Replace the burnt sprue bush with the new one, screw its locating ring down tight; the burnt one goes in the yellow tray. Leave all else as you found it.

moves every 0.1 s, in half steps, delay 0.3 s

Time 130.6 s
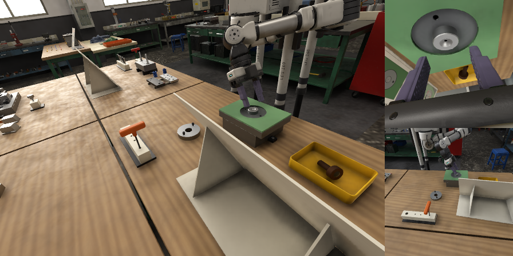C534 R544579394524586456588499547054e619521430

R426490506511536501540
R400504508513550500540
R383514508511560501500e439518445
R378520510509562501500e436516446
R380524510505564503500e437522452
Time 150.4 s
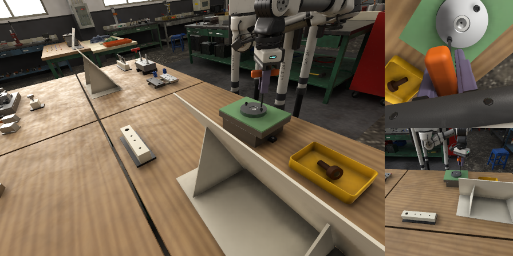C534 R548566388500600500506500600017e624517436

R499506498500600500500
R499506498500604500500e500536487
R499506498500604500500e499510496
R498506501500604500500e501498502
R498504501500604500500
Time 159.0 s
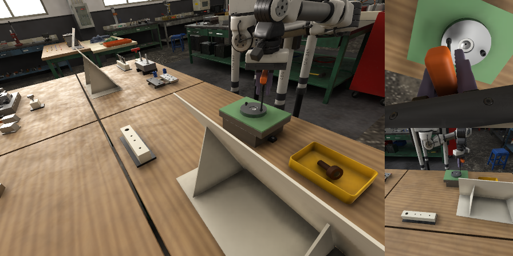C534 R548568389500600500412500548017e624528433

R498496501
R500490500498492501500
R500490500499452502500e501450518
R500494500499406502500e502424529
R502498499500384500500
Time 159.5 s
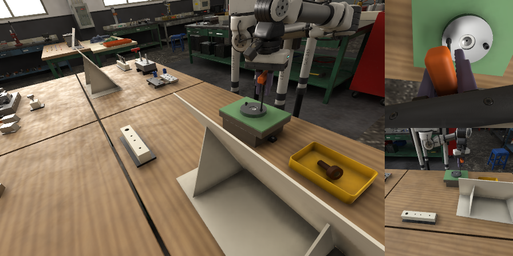C534 R548567389500600500418500557017e624530432

R502500499500380500500
R502500499500380500500
R501498502500380500500e496462516
R501498502500380500500
R500500500500382500500e500500500
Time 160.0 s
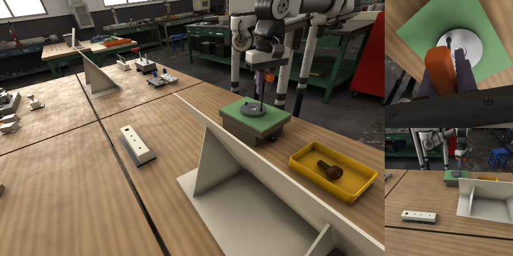C534 R548567389500600500404500471017e624518436

R500500500500382500500
R498500501500380500500e501508496
R498500501500380500500
R498500501500380500500e501506498
R500500500500380500500
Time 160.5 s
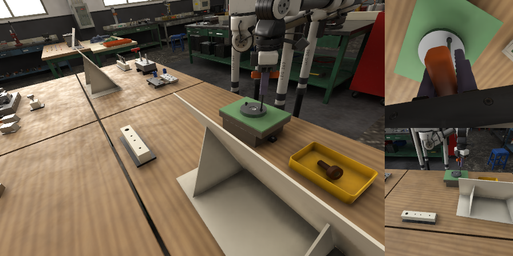C534 R548566389500600500484500401017e624513438

R500500500500380500500e499504498
R500500500500380500500
R499500498500382500500e499502498
R500498500500382500500
R500500500500380500500e501506498
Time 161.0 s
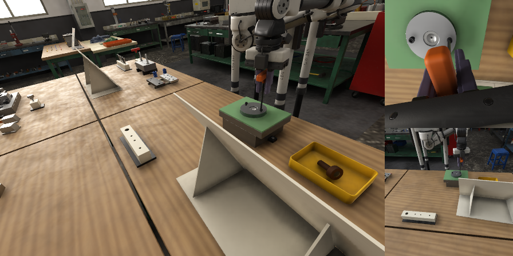C534 R548566389499600500582501442017e624513438

R500500500500380500500e502504499
R499500498500380500500e501510496
R500498500500380500500
R500500500498380501500e502504499
R502500499500380500500
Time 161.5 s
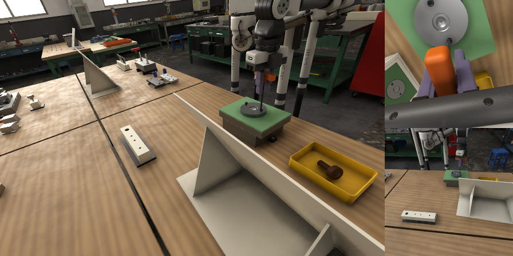C534 R548566389500600500588500548017e624513438

R500502500500390500500
R500504500500430500500
R500508500
R502508499500496500500
R500508500500508500500
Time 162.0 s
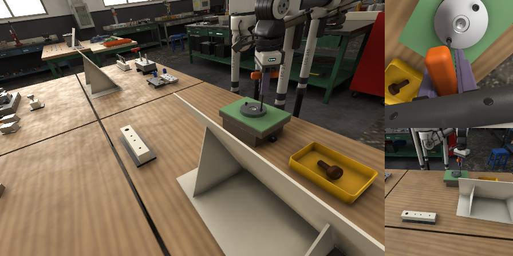C534 R548567389500600500503500600017e623511439

R498504501500550500500
R498504501500594500500e507534489
R498504501500616500500
R498504501501620502500e503530491
R498504501501622502500e502524493
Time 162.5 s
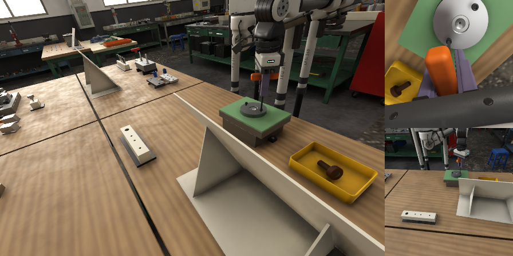C534 R548568389500600500513500599017e623512438

R498504501500622500500
R498504501500622500500e502542485
R498504501502622499500
R498504501502622501500e500524492
R498504501501622502500e501502502
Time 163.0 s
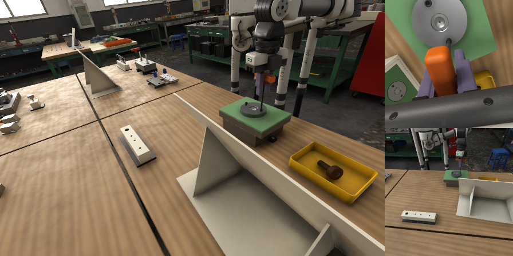C534 R548568389500600500597500524017e625521436

R499504502501620502500
R499504502500620500500e500500500
R498504501502622499500e500496500
R498504501502622499500e499506496
R500504500500620500500e500504500
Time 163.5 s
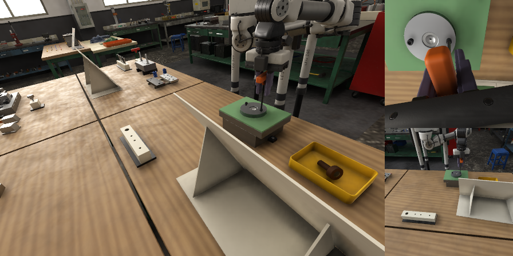C534 R548568389500600500565500424017e625526434

R500504500501620502500e502508501
R500504500500622500500e501498502
R500504500500622500500e501498502
R500504500500620500500e499512496
R500504500500620500500e500502500
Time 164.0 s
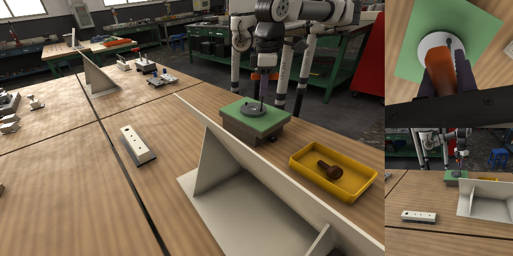C534 R548568389500600500470500404017e625526434

R500504500500620500500e500502500
R500504500500620500500e501498502
R498504499500620500500e498498499
R498504499500612500500
R498504499500572500500e498518492
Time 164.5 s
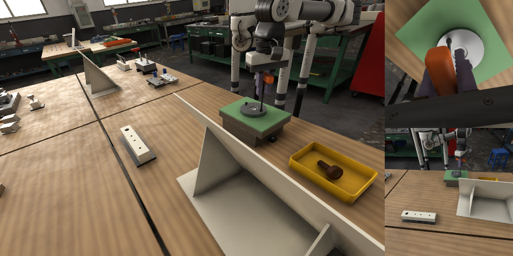C534 R548568389499600500401499485017e625526434

hold
hold
hold
R500496500501502502500
R500490500501494502500
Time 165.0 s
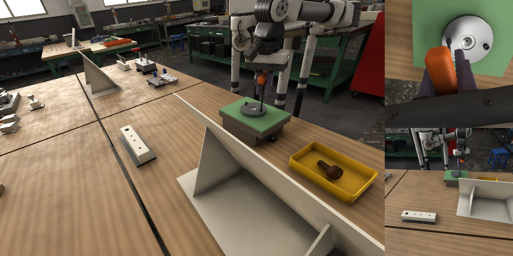C534 R548568389500600500418500557017e624527433

R500490500498452501500e500480506
R500494500498406501500e499464511
R500500500500384500500
R501500502501382502500e498460515
R502500501500382500500
R502498501500380500500e495456516
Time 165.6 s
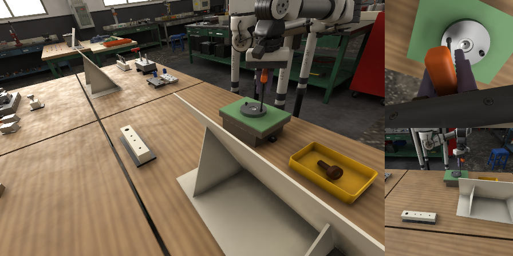C534 R548566389500600500403500526017e625523435

R500500500500380500500
R500500500500380500500e497486505
R500500500500380500500e500500500
R500500500500380500500e499502498
R500500500500382500500e499502498
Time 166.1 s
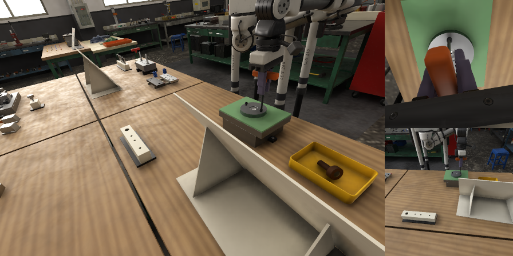C534 R548567389500600500434500425017e624513438

R498500501500382500500e499502498
R498498501500380500500e500498500
R500500500500380500500e500500500
R500500500500380500500e500500500
R500500500500380500500e500500500
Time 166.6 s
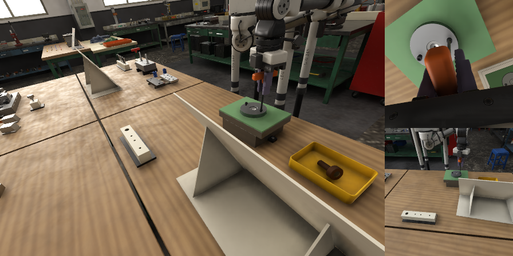C534 R548567389500600500538500408017e624513438

R499498498500380500500e500498500
R499500498500382500500e500500500
R500500500500382500500e501510496
R500500500500380500500
R500500500500380500500e502504499
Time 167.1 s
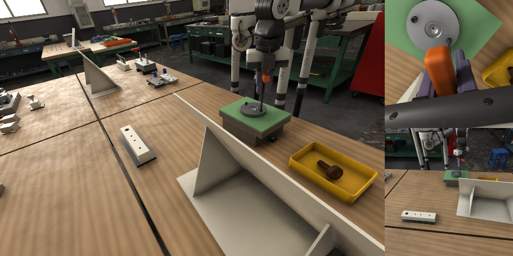C534 R548566389500600500599500483017e624513438

R500500500500380500500
R499500498498380501500e497486505
R502500499498388501500e501500502
R500504500500430500500
R500508500
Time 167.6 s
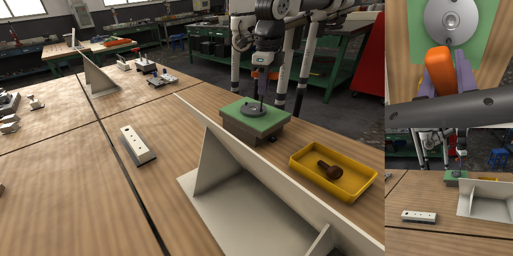C534 R548567389500600501550500587017e624513438

R500508500500496500500
R500506500500508500500
R500502500500550500500
R498502501500594500500
R498504501500616500500e503528491
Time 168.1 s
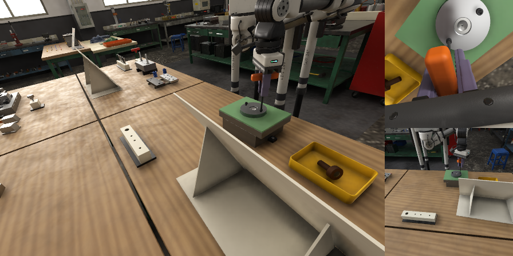C534 R548568389500600500498500600017e624513438

R498502501500620500500
R498502501500620500500e503532491
R498502501502620499500
R498502501502622501500e503538489
R498502501501622502500e502508499
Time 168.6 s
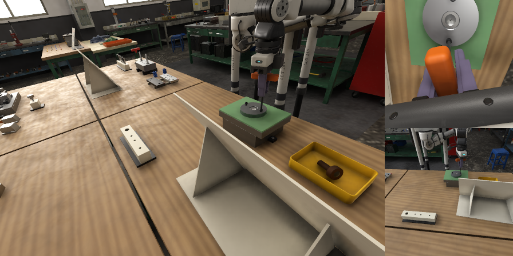C534 R548568389500600500570500572017e624520436

R499502502501620502500e503500503
R499502502500620500500e502508499
R498502501502620499500e500500500
R498502501502620499500e499508496
R501502502500620500500e501500502
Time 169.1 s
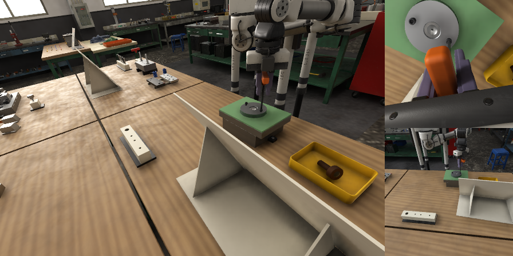C534 R548568389500600500598500479017e625525434

R501502502500620500500e503500503
R500502500502620499500e501510498
R500502500502620499500e500498500
R500502500502620499500e499504498
R500502500500618500500e500500500
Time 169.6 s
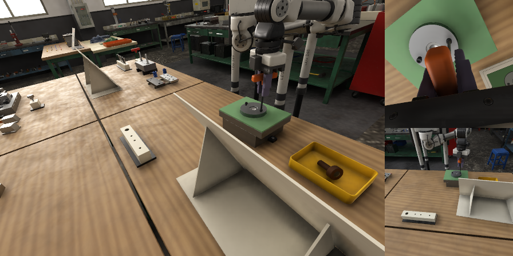C534 R548568389500600499514499401017e625525434

R500502500500618500500e501498502
R500502500500620500500e502508499
R500502500500620500500e501498502
R500502500502620499500e500498500
R500502500500620500500
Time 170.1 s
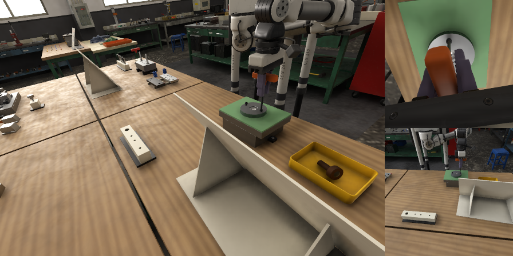C534 R548568389500600500417500444017e625526434

R498502499500612500500e499530490
R498502499500570500500
hold
hold
R500502500501500502500
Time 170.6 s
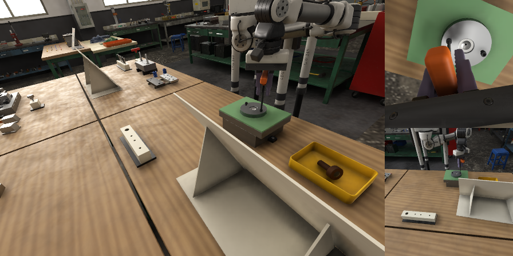C534 R548568389500600500412500548017e625529433

hold
hold
R498496501500500500500
R498490501500492500500e499484502
R500488500500450500500e501446516
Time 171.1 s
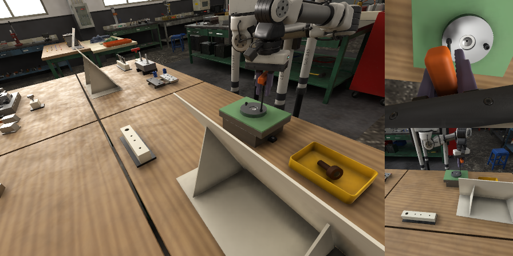C534 R548568389500600500418500558017e625530433

R502494499501406502500e501436523
R502498499499384502500e500450521
R500500500498382501500
R501500502500382500500
R500500500500380500500
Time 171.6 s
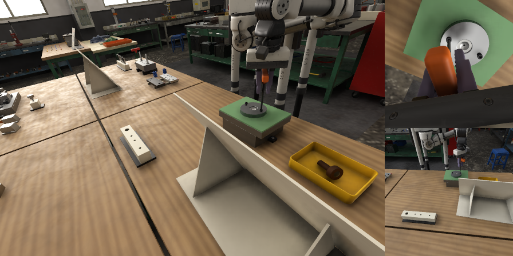C534 R548567389500600500401500515017e624521435

R500500500500380500500
R500500500500380500500e499492502
R501500502500380500500
R500498500500382500500e500500500
R500498500500382500500e500500500
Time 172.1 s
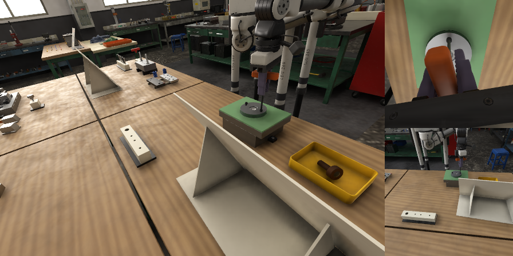C534 R548567389500600500443500418017e624513438

R498500501500380500500e501506498
R500500500500380500500e500500500
R500500500500380500500e500500500
R500500500500380500500e500498500
R498500499500380500500e499502498
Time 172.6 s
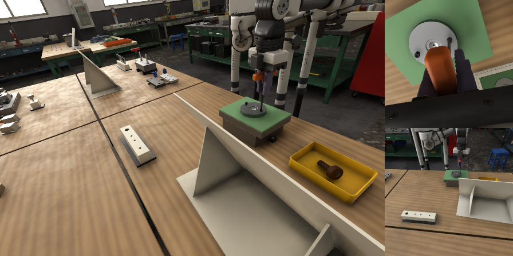C534 R548567389500600500549500413017e624513438

R499500498500380500500e500498500
R500500500500382500500e500500500
R500498500500382500500e501498502
R500500500498380501500e500504500
R499500498498380501500e500500500
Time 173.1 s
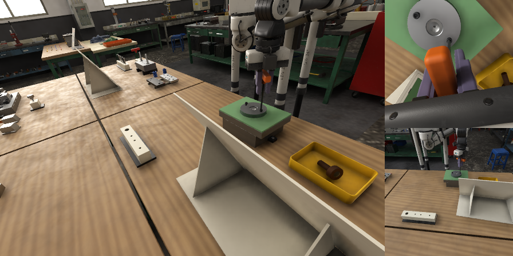C534 R548567389500600500600500505017e623513438

R500500500500380500500e501508496
R500500500500380500500
R502500499500388500500
R502504499500430500500
R500508500
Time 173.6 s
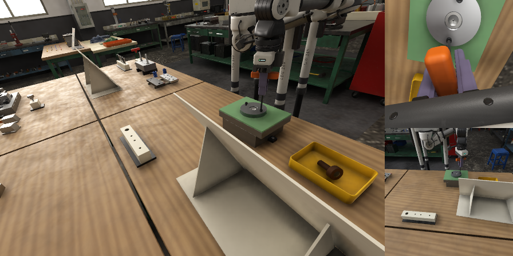C534 R548567389500600500539500592017e624513438

R500508500500496500500
R500506500500508500500
R500502500500550500500
R498502501500594500500
R498502501500614500500e506542486
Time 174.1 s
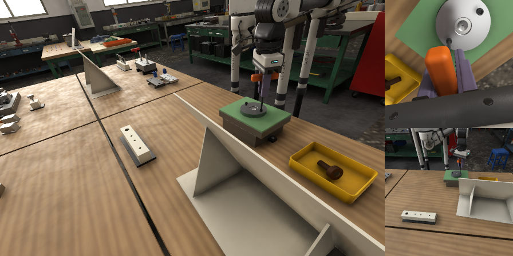C534 R548568388500600500499500600017e623511439

R498504501500620500500e504524493
R498502501501620502500e505524494
R498502501501620502500
R498502501502620499500e502538487
R498502501500620500500
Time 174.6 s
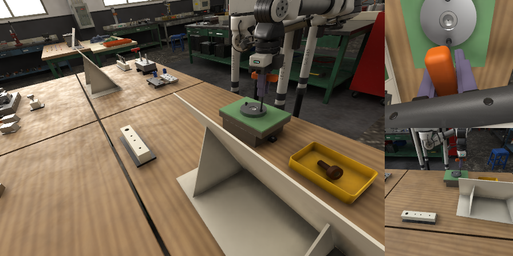C534 R548568389500600500577500563017e624518436

R499502502500620500500e501514498
R499502502501620502500e501500502
R498502501502620499500e501508498
R500502500502620499500e500500500
R500502500502620499500e499504498
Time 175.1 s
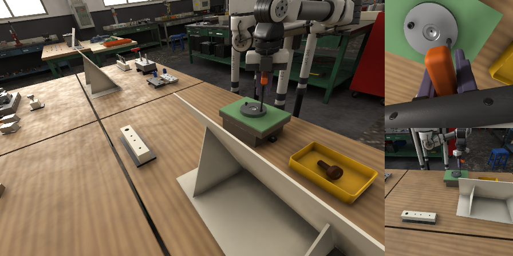C534 R548568389500600499591500459017e625525434

R501502502500620500500e503500503
R501502502500620500500e501498502
R500502500502620499500e501510498
R500502500502620499500e500498500
R500502500502618499500e500500500
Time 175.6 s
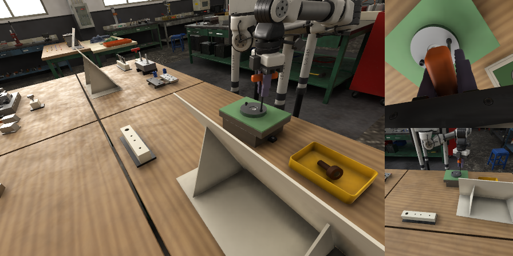C534 R548568389500600499503499400017e625526434

R500502500500618500500e500502500
R500502500500620500500e501498502
R500502500500620500500e499506498
R500502500500620500500e501496502
R499502498502620499500e499500498
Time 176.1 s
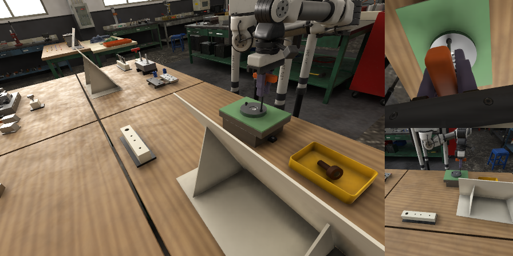C534 R548568389500600500417500444017e625526434

R499502498500610500500
R500502500500570500500e501518496
R500502500500526500500
hold
hold
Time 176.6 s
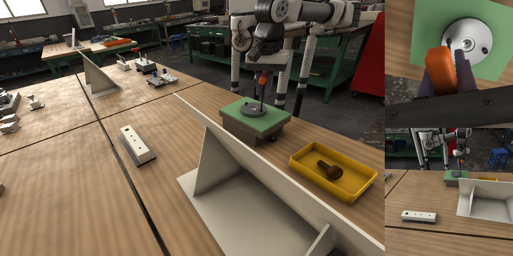C534 R548568389500600500412500547017e625527433

R500496500500500500500
R500490500500492500500
R500490500500452500500
R500492500500406500500e499468509
R500498500500384500500e500458515
R500500500500382500500e498458515
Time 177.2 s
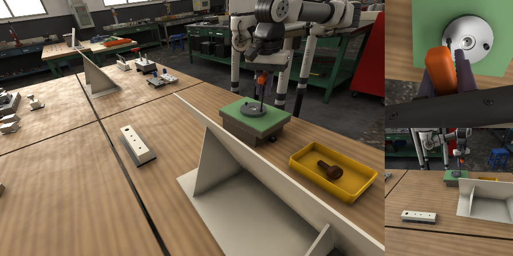C534 R548568389500600500417500556017e625527433

R500500500498382501500e498460515
R502500501498380501500e497458518
R501500502500380500500
R500500500501380502500e497488505
R500498500500380500500
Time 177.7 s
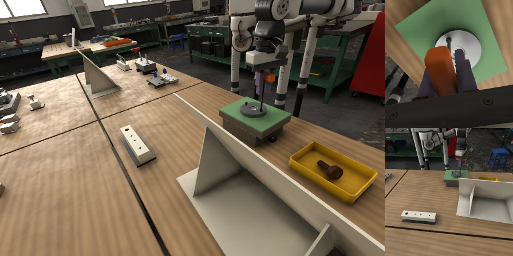C534 R548567389500600500408500461017e624517437

R500498500500380500500e499502498
R500500500500382500500
R498502501500382500500e501506498
R500500500500380500500
R498500501500380500500e501506498
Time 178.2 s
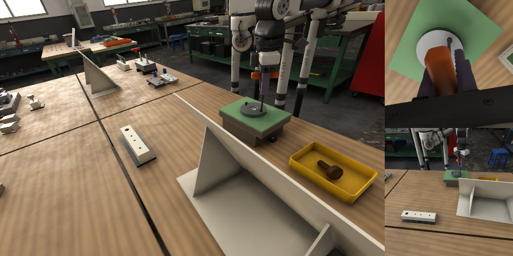C534 R548567389500600500484500401017e624513439

R499498498500380500500e501508496
R499500498500380500500e501506498
R500500500500380500500e500500500
R500500500500382500500e500500500
R500500500500382500500
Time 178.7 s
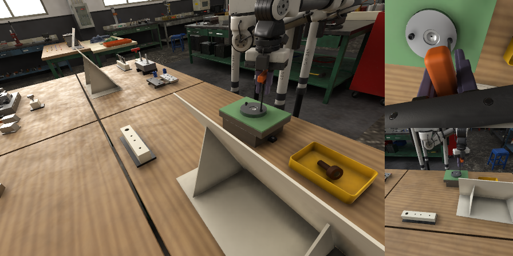C534 R548567389500600500587500452017e624513438

R500500500500380500500e500500500
R500498500498380501500e503512497
R499500498498380501500e501510496
R501500498500380500500
R500502500500388500500
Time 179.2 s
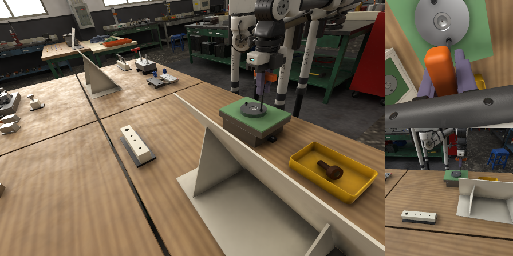C534 R548567389500600500588500547017e623512438

R500504500500430500500e495472512
R501508502
R500508500501496502500
R500506500500508500500
R500504500500550500500
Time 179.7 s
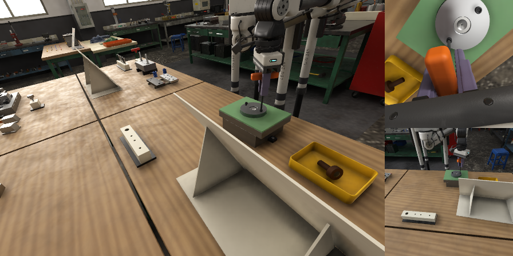C534 R548567389500600500500500600017e623509439

R500504500500594500500e509538487
R498502501500616500500
R498502501500620500500e505534488
R498504501500622500500e501524491
R498502501500622500500
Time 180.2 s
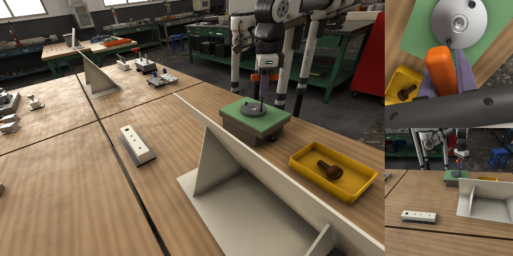C534 R548568389500600500532500595017e624513438

R498502501500620500500e503536489
R498502501502620501500
R498502501502620501500e500540487
R499502502500620500500e502508499
R499502502500620500500e502502501
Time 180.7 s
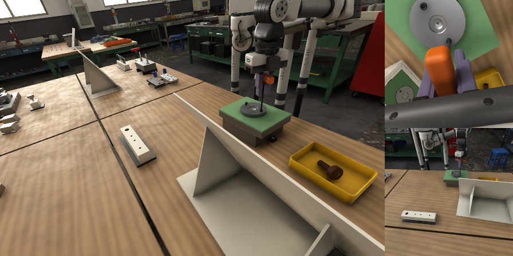C534 R548568389500600500597500524017e625522435

R501502502500620500500e502508499
R500502500502620499500e500500500
R500502500502620499500e499504498
R500502500502620499500e501496502
R500502500500620500500e501498502
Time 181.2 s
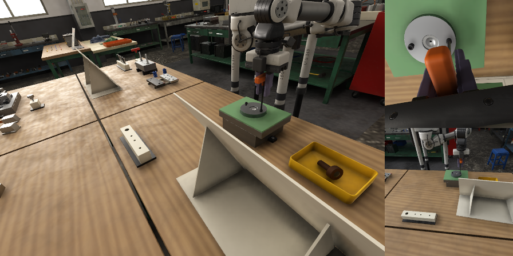C534 R548568389500600499555499417017e625526434

R500502500500620500500e502508499
R500502500500620500500e501496502
R500502500500620500500e500502500
R500502500500618500500e500500500
R500502500500618500500e498500499
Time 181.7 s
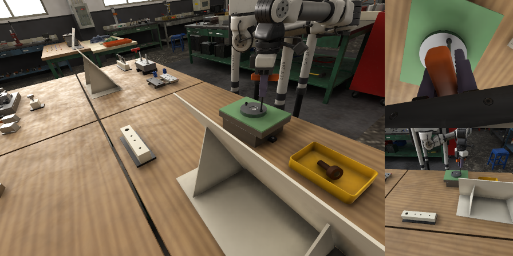C534 R548568389500600500449500414017e625526434

R500502500500620500500e499512496
R500502500500620500500e501498502
R499502498502612499500e500496500
R499502498500570500500
R500502500500526500500
